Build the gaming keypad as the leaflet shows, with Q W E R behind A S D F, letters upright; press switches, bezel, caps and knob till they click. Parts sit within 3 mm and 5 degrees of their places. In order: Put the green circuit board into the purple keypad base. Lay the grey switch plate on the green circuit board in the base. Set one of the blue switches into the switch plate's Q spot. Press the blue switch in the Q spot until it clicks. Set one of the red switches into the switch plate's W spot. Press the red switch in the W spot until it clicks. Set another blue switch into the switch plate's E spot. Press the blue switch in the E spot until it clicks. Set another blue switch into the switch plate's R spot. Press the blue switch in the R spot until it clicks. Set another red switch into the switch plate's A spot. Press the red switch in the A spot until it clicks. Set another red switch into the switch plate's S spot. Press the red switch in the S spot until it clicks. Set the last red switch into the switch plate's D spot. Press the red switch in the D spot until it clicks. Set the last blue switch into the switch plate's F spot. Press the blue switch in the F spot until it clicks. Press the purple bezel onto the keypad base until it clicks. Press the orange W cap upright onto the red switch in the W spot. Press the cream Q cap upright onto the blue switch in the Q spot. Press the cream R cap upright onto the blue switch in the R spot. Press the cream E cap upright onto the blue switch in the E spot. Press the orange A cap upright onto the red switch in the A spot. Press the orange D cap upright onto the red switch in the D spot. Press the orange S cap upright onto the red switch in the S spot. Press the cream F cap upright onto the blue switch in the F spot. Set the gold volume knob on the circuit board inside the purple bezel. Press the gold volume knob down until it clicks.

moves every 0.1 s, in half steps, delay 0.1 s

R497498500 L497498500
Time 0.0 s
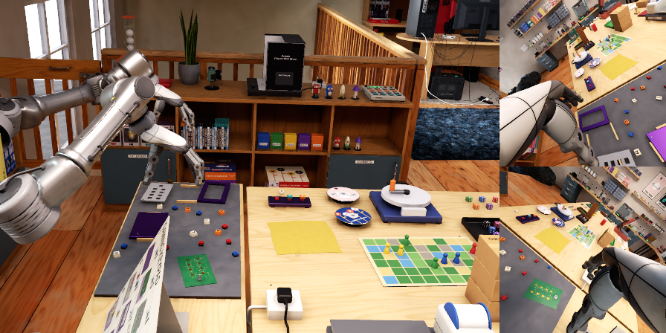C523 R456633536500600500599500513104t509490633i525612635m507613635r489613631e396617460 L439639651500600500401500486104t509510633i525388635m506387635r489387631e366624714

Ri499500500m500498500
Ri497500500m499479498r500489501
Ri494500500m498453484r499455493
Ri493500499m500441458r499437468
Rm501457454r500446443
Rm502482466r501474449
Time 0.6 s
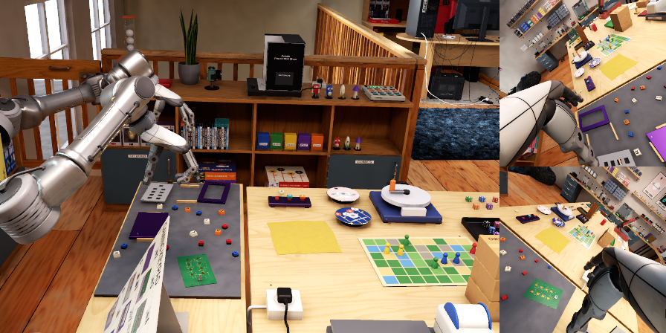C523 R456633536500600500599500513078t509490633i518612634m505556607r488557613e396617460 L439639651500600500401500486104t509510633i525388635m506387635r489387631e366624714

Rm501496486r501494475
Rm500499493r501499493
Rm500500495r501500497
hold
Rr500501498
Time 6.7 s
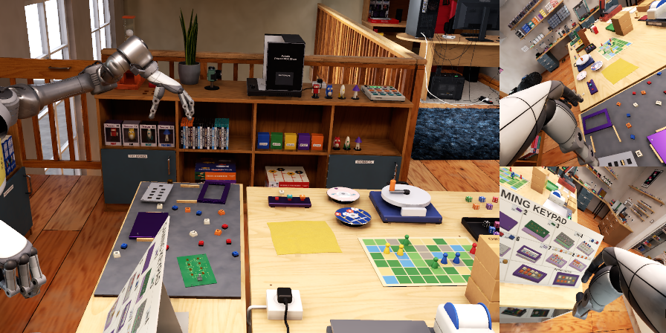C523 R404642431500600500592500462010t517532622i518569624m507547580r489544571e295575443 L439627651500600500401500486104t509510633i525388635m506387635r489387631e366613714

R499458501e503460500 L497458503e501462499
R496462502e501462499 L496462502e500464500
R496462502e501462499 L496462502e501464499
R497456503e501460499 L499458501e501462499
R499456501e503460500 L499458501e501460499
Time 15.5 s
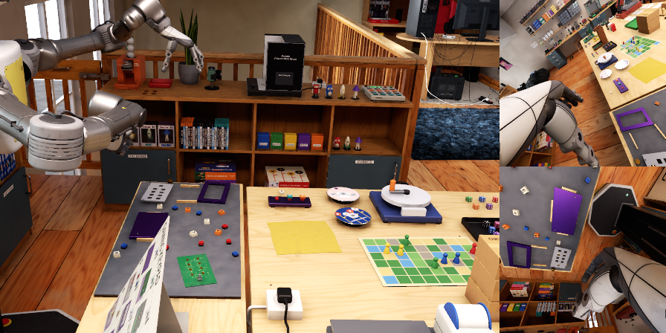C523 R414636619526517595461592494011t517531622i518569624m507547580r489544571e403596490 L444599694500600500402500481104t509510633i525388635m506387635r489387631e367583753

R501456496559580619500
R514460488560580623500
R531460487564576619500
R549462494567572608500e487548493
R572466504566568588500
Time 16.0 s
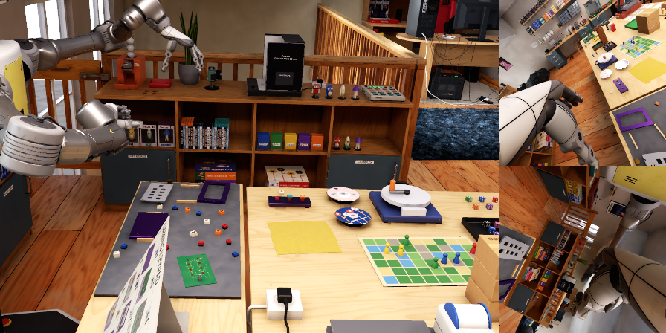C523 R420624617570533564436489576011t517531622i518569624m507547580r489544571e394596482 L444598693500600500402500481104t509510633i525388635m506387635r489387631e367583753

R590478512558566570500e530580536
R595506512543564556500e537594551
R587540506526562554500e538594562
R568568500514560556500e534592567
R545586492502556557500e527586565
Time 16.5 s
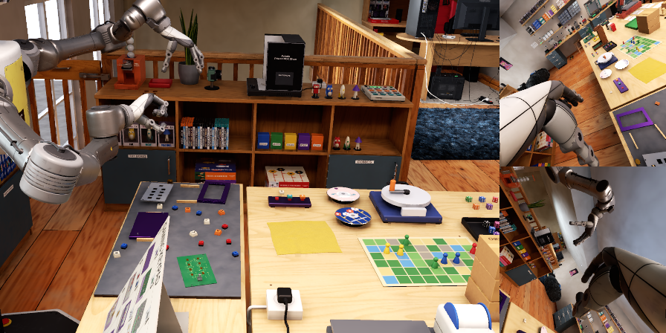C523 R443624618571558540512433573011t517531622i518569624m507547580r489544571e401614491 L444599694500600500402500481104t509510633i525388635m506387635r489387631e367583753

R525590479497554557500e517576559
R510580466497552557500e508562548
R499562450499552554500e500550533
R492546438501550550500e494540521
R484532431500548544500e489532512
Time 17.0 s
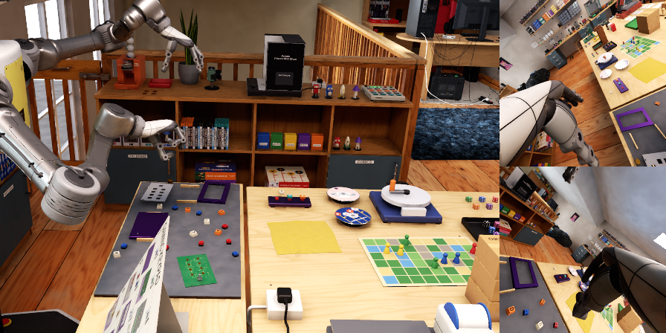C523 R449645612547587515569453554011t517531622i518569624m507547580r489544571e404632503 L444599694500600500402500481104t509510633i525388635m506387635r489387631e367583753

R480524433499546540500e490526507
R476520437499542534500e490522507
R475516444497534530500e490520505
R477512451495528526500e493516505
R477508460495524520500e496512504
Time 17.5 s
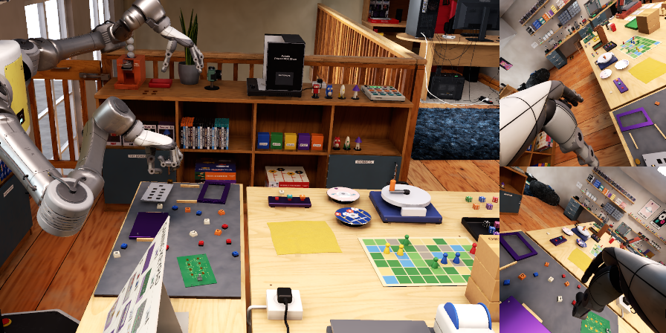C523 R444654594516599504597484519011t517531622i518569624m507547580r489544571e399639504 L444599694500600500402500481104t509510633i525388635m506387635r489387631e367583753

R479506470495518514500e499508504
R483504477495512512500e499506504
R490500488498508509500
R494498495
hold
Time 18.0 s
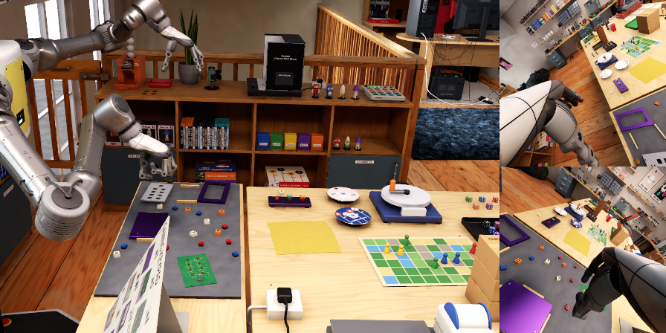C523 R438656585501600500600499502011t517531622i518569624m507547580r489544571e398641504 L444599694500600500402500481104t509510633i525388635m506387635r489387631e367583753

hold
hold
B500504501
B501513504
R497498503 B502525509
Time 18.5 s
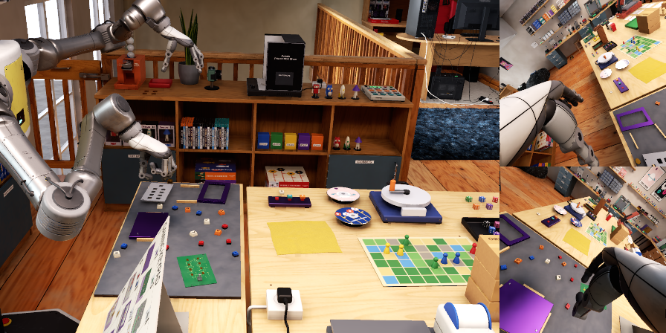C523 R438656585500600500600500501011t517531622i518569624m507547580r489544571e398641505 L444599694500600500402500481104t509510633i525388635m506387635r489387631e367583754

B503536513
B504547516
B505555518
B505561520
B505565522
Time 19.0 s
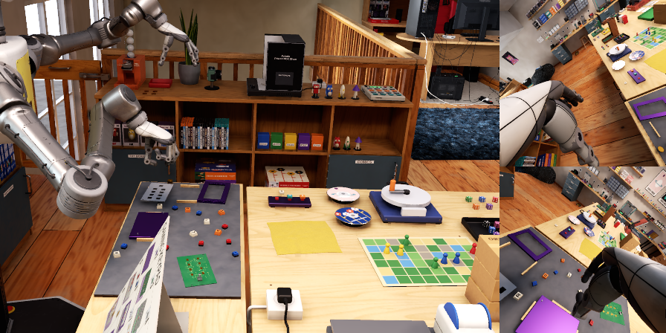C523 R436656617500600500600500507011t517531622i518569624m507547580r489544571e401641531 L436599726500600500403500475104t509510633i525388635m506387635r489387631e357583777

B505566523
B505566523
B505563522
B504558520
B504550517
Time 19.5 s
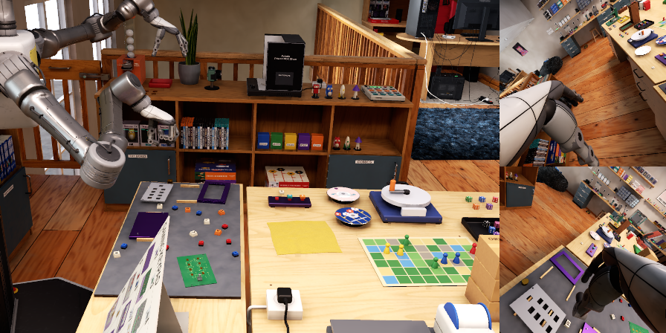C523 R431656663500600500599500515011t517531622i518569624m507547580r489544571e402641573 L422599771500600500405500468104t509510633i525388635m506387635r489387631e339583816

B504541514
B503531511
B501519506
B500508502
hold
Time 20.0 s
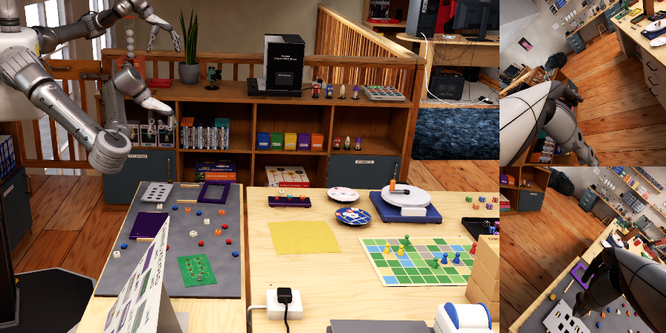C523 R427656685500600500598500519011t517531622i518569624m507547580r489544571e402641597 L413599793500600499407500464104t509510633i525388635m506387635r489387631e327583837

hold
hold
hold
hold
hold
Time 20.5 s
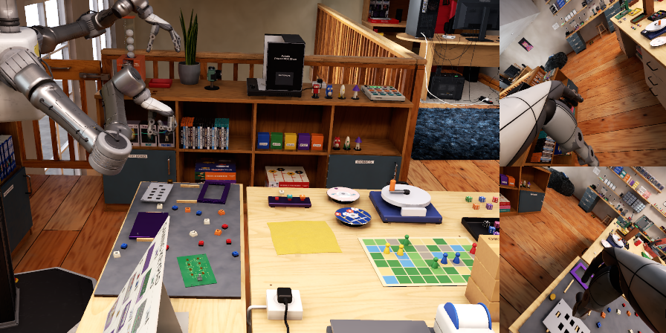C523 R427656684500600500598500519011t517531622i518569624m507547580r489544571e402641598 L413599792500600500407500464104t509510633i525388635m506387635r489387631e327583837

hold
R500498494
R503500481500504500500
R508502464500510500500
R517506431500520500500
